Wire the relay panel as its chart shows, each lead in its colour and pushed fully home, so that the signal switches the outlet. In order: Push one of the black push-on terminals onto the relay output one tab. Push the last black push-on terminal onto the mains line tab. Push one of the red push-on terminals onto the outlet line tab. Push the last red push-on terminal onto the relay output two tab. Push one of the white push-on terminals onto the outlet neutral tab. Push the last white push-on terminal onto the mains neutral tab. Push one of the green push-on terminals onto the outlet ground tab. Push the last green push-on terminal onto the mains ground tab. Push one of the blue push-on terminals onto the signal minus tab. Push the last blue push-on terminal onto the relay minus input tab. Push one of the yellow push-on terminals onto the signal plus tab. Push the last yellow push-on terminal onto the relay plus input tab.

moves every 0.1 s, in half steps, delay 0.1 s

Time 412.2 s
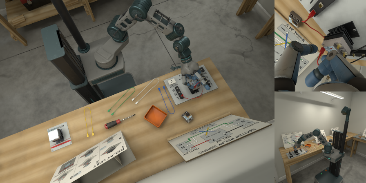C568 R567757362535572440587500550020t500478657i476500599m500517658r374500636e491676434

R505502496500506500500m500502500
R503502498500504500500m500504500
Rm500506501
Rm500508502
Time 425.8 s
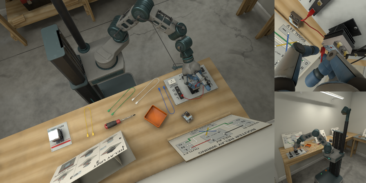C568 R568757361532571438589500546014t500480658i476500599m500513659r374500636e494677434

Rt500503499
hold
Rt500503499
Rt500502500
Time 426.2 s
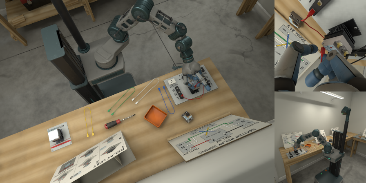C568 R568757361532571438589500546014t500480658i476500599m500513659r374500636e494677434

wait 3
R501502504
R499500506
R499500508
hold
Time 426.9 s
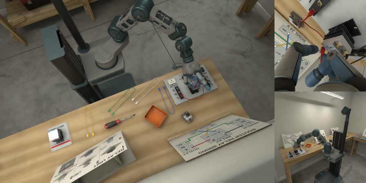C568 R568757362532572438589500546013t500481658i476500599m500513659r374500636e494677434

R498498501
hold
hold
hold
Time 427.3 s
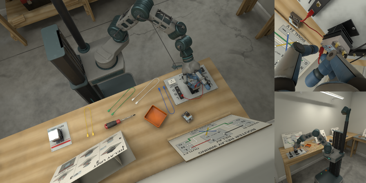C568 R568757363532572438589500546014t500481658i476500599m500514660r374500636e493677434

R499500498
R498500497
R498500494t500501499
R498500494
R498500494t500501500
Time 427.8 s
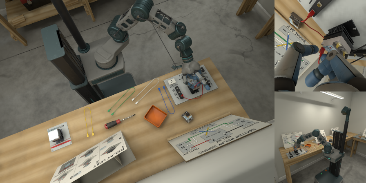C568 R568757362532572438589500546014t500481658i476500599m500514660r374500636e493677434

hold
Rm500499500
hold
hold
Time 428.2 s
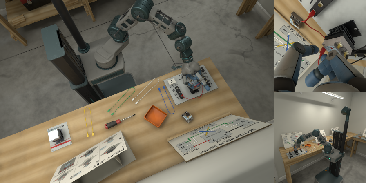C568 R568757361532572438589500546014t500482658i476500599m500515660r374500636e493677434

hold
R503500500
R504500502
R504500499
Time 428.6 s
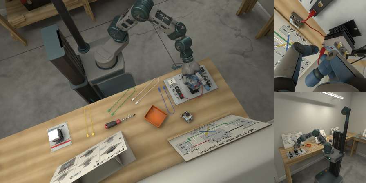C568 R568757361532572438589500546014t500482658i476500599m500515660r374500636e493677434

R503500498
hold
hold
R502500499
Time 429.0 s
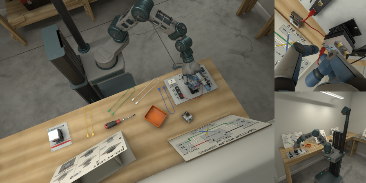C568 R568757361532572438589500546012t500482658i476500599m500513660r374500636e494677434

hold
R502500499
R502500499
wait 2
Rt500509499m500492495
Rm500489494
Rt500507500
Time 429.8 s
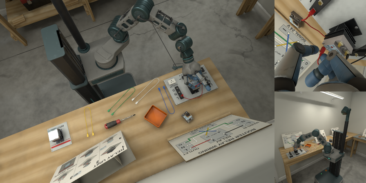C568 R568757361532572438589500546010t500483658i476500599m500512659r374500636e494677433

Rt500506499
Rt500509498
Rt500512496
Rt500513494
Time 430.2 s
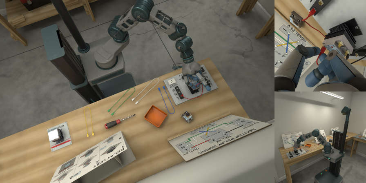C568 R568757361532572438589500546003t500488659i476500599m500510657r374500636e494677433

Rt500514492
Rt500512491
hold
hold
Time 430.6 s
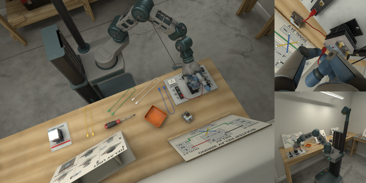C568 R568757361532572438589501546001t500492657i476500599m500512659r374500636e494677433

hold
R501502502
R500504503
R497506502
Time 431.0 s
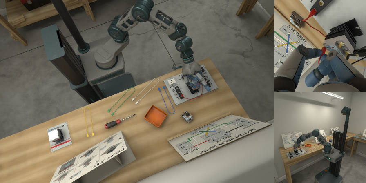C568 R568757361532572438589501546001t500493656i476500599m500512659r374500636e494677433

R497508502
R498510501
hold
R498510501
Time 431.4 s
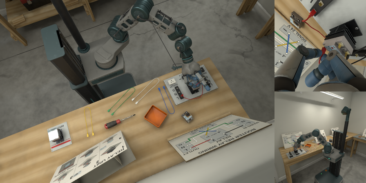C568 R568757361533571438589500546000t500493655i476500599m500513659r374500636e494677434

hold
hold
R497508500
hold
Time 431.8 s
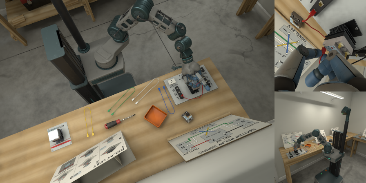C568 R568757361533571438589500546000t500493655i476500599m500513659r374500636e494677434

R494506499
R493506498
R493508498t500496503
Rt500493505
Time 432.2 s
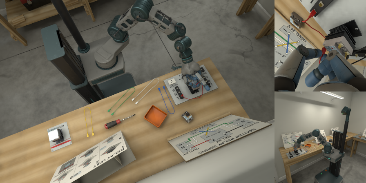C568 R567757361533571438588500547000t500494655i476500599m500513659r374500636e493677434

Rt500490506
hold
Rt500499501
Rt500507497
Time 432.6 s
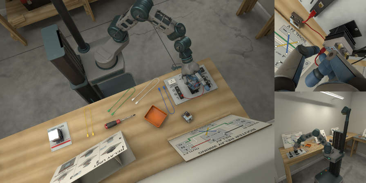C568 R567757361533571438588500547005t500484661i476500599m500508656r374500636e493677434

hold
R495504497
R497502500t500509494e501508502
Rt500510493
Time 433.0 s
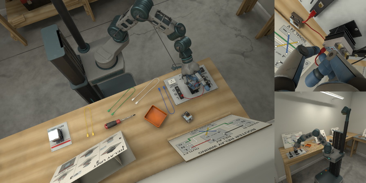C568 R567757361533571438588500547003t500486660i476500599m500508656r374500636e493677434

R498502501t500511492
Rt500513491
Rt500514491
Rt500515492
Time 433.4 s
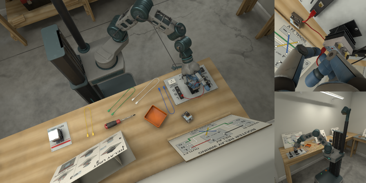C568 R567757361533571438588500547000t500489657i476500599m500508657r374500636e493677434

hold
Rt500491499m500507500
Rt500491499
Rt500491499m500507500
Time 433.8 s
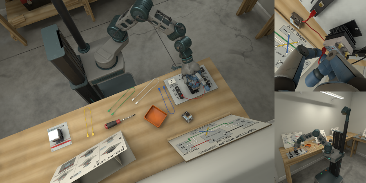C568 R567757361533571438588500547001t500491655i476500599m500511657r374500636e493677434

Rt500491500m500506500
Rt500496502m500502500
Rm500499500
Rt500501502
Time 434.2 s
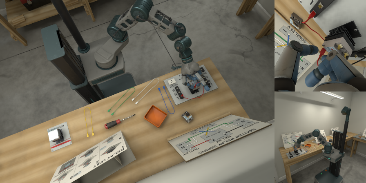C568 R567757361532572438589500546020t500480655i476500599m500518657r374500636e493677434

hold
Rt500500501
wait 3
R503500500
hold
hold
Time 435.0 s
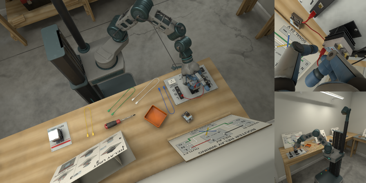C568 R567757361532572438589500546018t500480658i476500599m500516657r374500636e493678434

hold
Rt500511500m500488495
hold
Rm500488495
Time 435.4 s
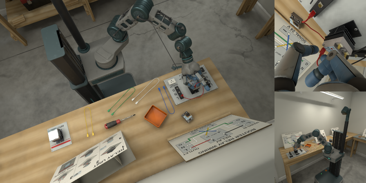C568 R568757361532572438589500546008t500485658i476500599m500512656r374500636e493678434

Rt500505499m500488494
R500500500t500508497m500487493
Rt500511496
Rt500513494
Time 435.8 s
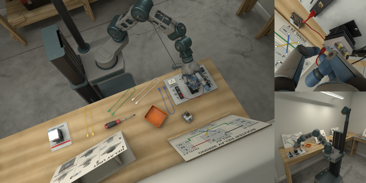C568 R567757361532572438589500546002t500488659i476500599m500508655r374500636e493678434

Rt500515492
Rt500515490
hold
hold
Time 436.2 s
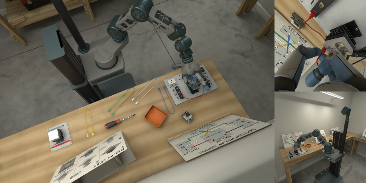C568 R567757361532572438589500546000t500491658i476500599m500509655r374500636e493678434

hold
hold
Rt500488501m500506500
Rt500491499
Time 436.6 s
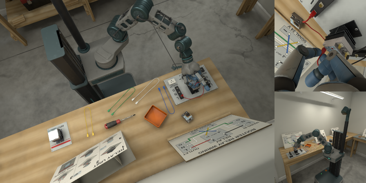C568 R567757361532572438589500546000t500491657i476500599m500510655r374500636e493678434

Rt500491499m500506500
Rt500494500m500505501
Rt500500501m500501501
Rt500503502m500498502
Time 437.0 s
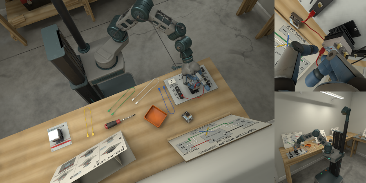C568 R568757361532572438589500547017t500480656i476500599m500516655r374500636e493678434

Rt500504501m500497501
Rt500503500m500498501
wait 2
R498500501
hold
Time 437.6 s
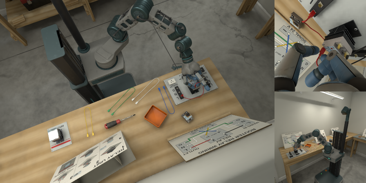C568 R568757361532572438589500546011t500484657i476500599m500514657r374500636e493678434

R498500501
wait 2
R501500502
hold
R501500502
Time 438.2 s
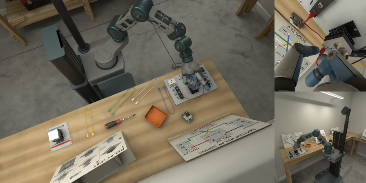C568 R567757362532572438589500546011t500484657i476500599m500514657r374500636e493677434

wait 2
Rt500506500m500487493
hold
Rm500488494
Rt500508499m500487493
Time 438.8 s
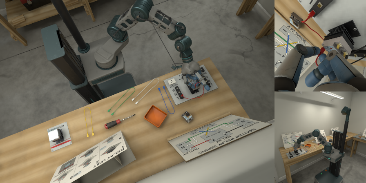C568 R567757362532572438589500546003t500487659i476500599m500508654r374500636e493677434

Rt500511497m500486491
Rt500515495
Rt500517491m500486491
Rt500518489m500486491
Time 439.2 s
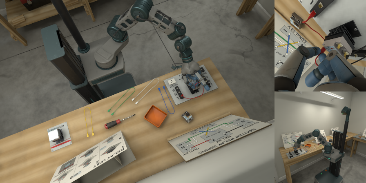C568 R567757361532572438589500546000t500489660i476500599m500508655r374500636e493677434

R502502503t500514490m500486491
hold
hold
hold
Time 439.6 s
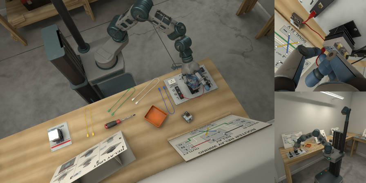C568 R567757362532572438589501546000t500489658i476500599m500508655r374500636e493677434

R504502502501500507500
R506502501501500514500
R507502499499500518500
R506502501499500518500
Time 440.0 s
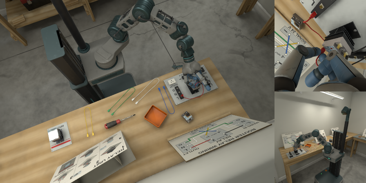C568 R568757362527574438588506546000t500489658i476500599m500508654r374500636e495678434

R504504502502500512500
hold
hold
R503506498505500506500
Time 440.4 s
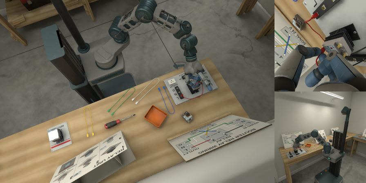C568 R568757362522575438588512546000t500489658i476500599m500508654r374500636e498679434

R505506496509500511500
R505510496507500509500
R503514500
R500518503t500502499m500489494
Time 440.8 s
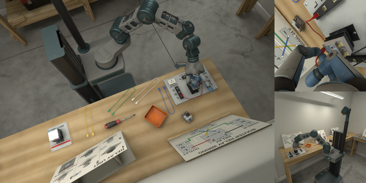C568 R568757361518579441587515547000t500489658i476500599m500508654r374500636e500680432

R500522500t500503499m500488493
Rt500506498m500487492
Rt500511496m500487492
Rt500516494
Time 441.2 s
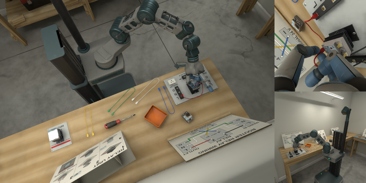C568 R568758361518578441587515546000t500485660i476500599m500504652r374500636e501680432

Rt500519492
hold
R503520500499500506500
R505522503498500514500
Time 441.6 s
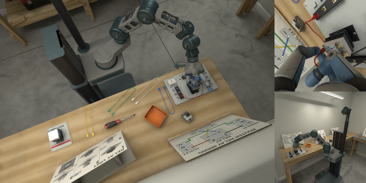C568 R568758361518578440587515546000t500488660i476500599m500505653r374500636e501680432

R507524502498498514500
R506528501500498510500
R503530500
R502530499t500505495m500490495
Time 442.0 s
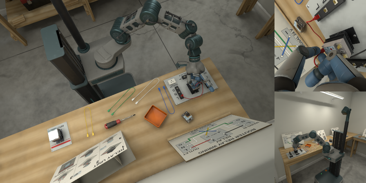C568 R569759361513578438586522546000t500487660i476500599m500505653r374500636e504682432

R500528500t500506494m500490495
R500528500
R499518498t500515490m500490495
R496504498t500522489
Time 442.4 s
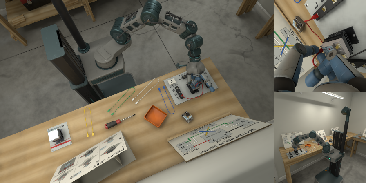C568 R569759362513578438586522546000t500484658i476500599m500502651r374500636e505683432

R496498498t500519492m500491496
hold
R499502498
hold
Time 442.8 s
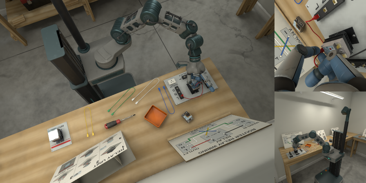C568 R569759362513578439586522546000t500486659i476500599m500505653r374500636e504682432

hold
R499500498
R499496498
hold
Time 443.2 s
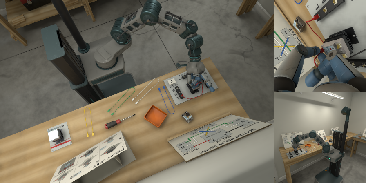C568 R569758362512579439586522547000t500487659i476500599m500505654r374500636e504682432

hold
R502500499
R502502499
hold
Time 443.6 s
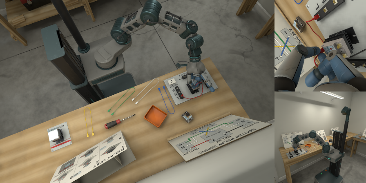C568 R569758362512579439586522546000t500487659i476500599m500505654r374500636e504682432

hold
Rt500491499m500511505
Rm500514506
Rt500491498m500515506
